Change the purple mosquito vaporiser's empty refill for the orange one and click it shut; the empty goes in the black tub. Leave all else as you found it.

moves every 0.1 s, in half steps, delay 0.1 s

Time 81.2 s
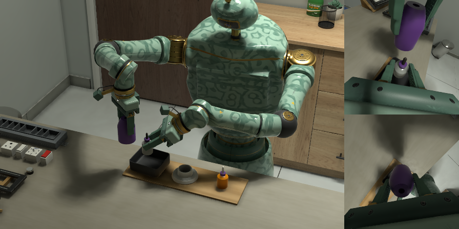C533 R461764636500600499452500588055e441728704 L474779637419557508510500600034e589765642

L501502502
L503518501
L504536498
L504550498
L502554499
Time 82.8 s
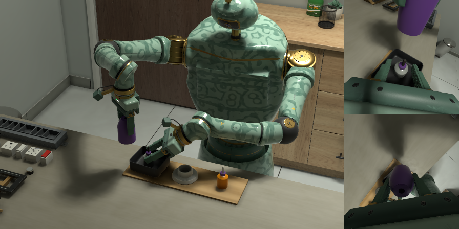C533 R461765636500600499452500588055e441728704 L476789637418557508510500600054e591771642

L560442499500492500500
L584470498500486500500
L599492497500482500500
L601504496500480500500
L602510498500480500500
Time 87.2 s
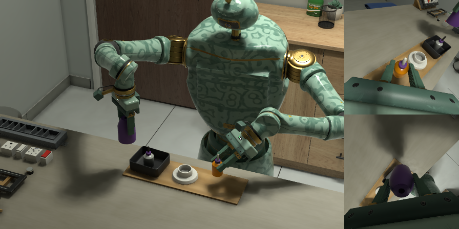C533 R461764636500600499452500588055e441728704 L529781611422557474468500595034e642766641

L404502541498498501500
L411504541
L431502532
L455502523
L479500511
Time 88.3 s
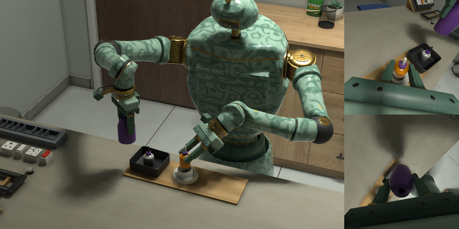C533 R461764636500600499452500588055e441728704 L505783622422557473468500595034e618768637

L501524502
L501522502
L501520502500500500518
L500512500
L501504502
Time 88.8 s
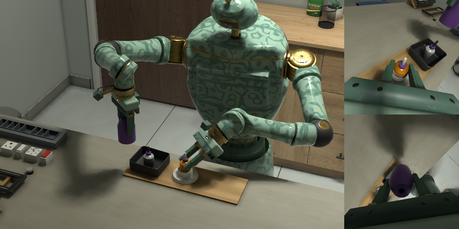C533 R461764636500600499452500588055e441728704 L505789622422557473468500595043e619772639

L501500502
hold
hold
R518500495 L517488507
R538500490 L534474514
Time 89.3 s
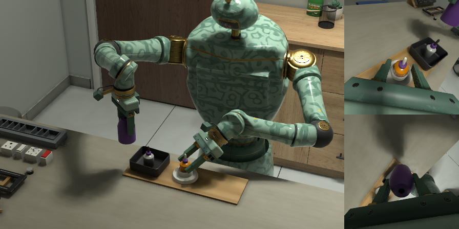C533 R461765636500600499452501588055e441728704 L505790622422557474468500595052e619773639

R563500482e527506464 L556456519
R580500476e537506454 L571446525
R591502472e546504450 L579440527
R595502470e552502452 L576442527
R595502470e556504452 L561452523
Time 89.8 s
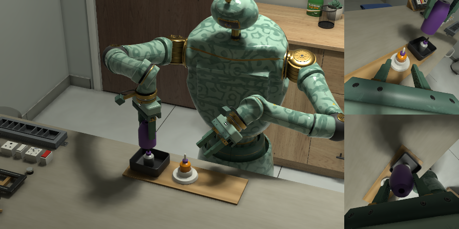C533 R481765629500600500452500588055e449729695 L522778627422557473468500595052e633766639

R593502471 L542470517
R591502472 L520486508
R585502473
R564502481 L501496502
R543500487
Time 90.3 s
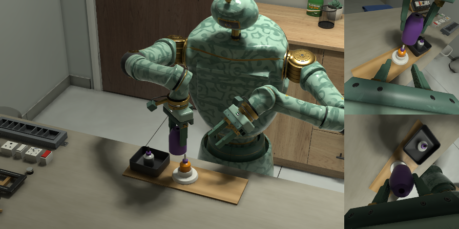C533 R505766622500600500452500588055e466729683 L530772630422557473468500595052e642761640

R521498494
hold
hold
hold
hold
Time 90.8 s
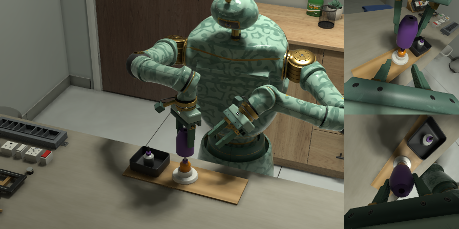C533 R509767620500600500452500588055e471729681 L530772630423557473468500595052e642761640

R501514502
R499534503
R499556503
R499568503
R501564502
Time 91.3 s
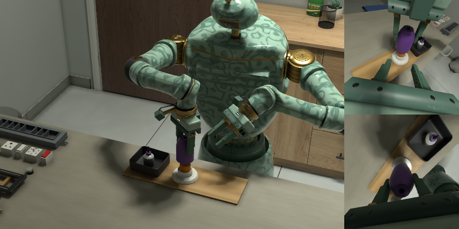C533 R508776620500600500452500588055e469733680 L530772630423557474468500595052e642761640

R501552502e492542497
R501542502
R501534502
R501526502
R501520502
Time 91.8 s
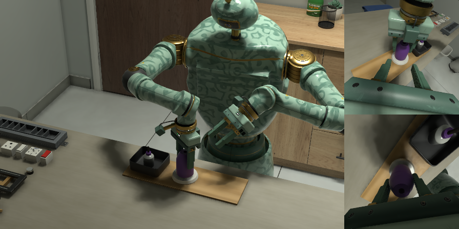C533 R509789621500600500452500588055e467743680 L530772630423557473468500595052e642761640

R500520500
R500528500
hold
hold
hold
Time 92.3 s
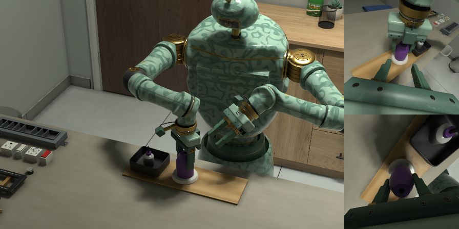C533 R509789621500600499452500588055e467744680 L530772631422557473468500595052e642761641

hold
R500516500
R500506500
R500496500
R501490502
hold
R501490502
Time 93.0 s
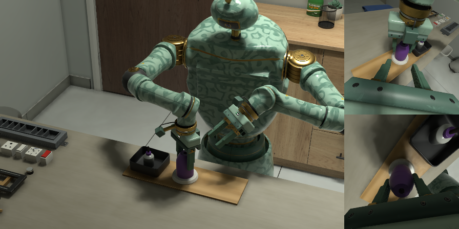C533 R509789620500600500452500588055e466744680 L530772630423557474468500595052e642761640

hold
hold
R501502502
R501506502500500500520
hold
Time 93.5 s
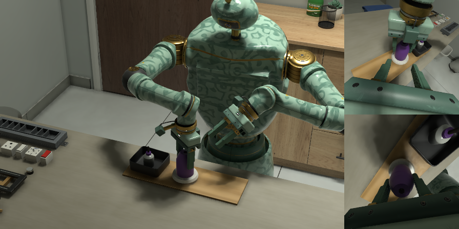C533 R509788621500600500452500588055e467743680 L530772630423557473468500595052e642761640

hold
hold
R500496500
R500482500
R501464502
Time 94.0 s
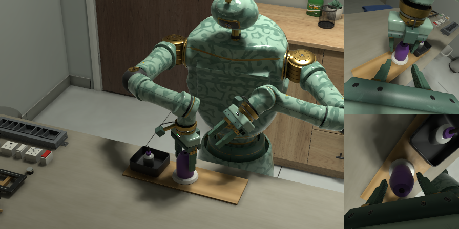C533 R509788620500600500452500588075e467743680 L530772630423557473468500595052e642761640

R501440502
R499420503
R499412503
R501414502e521448503
R501434502e519462502
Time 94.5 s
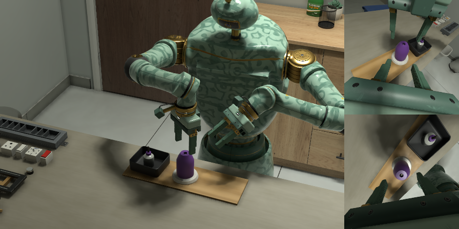C533 R508770621500600500452500588075e469732681 L530772630422557473468500595052e642761640

R500456500
R500478500
hold
R501498502
hold
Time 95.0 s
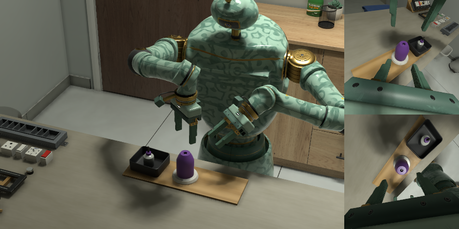C533 R509761620500600500452500588075e472726681 L530772630423557473468500595052e642761640

hold
hold
hold
hold
hold
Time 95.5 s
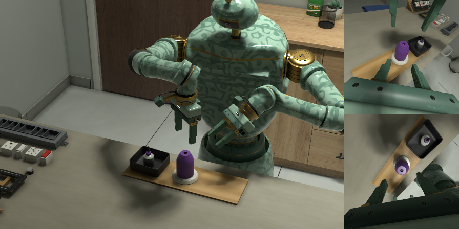C533 R509761620500600500452500588075e472726681 L530772630423557473468500595052e642761641

hold
hold
hold
hold
hold
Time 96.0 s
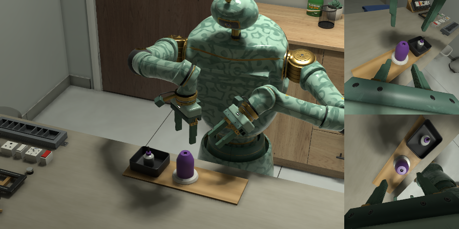C533 R509761620500600500452500588075e472726681 L530772630423557473468500595052e642761641

done
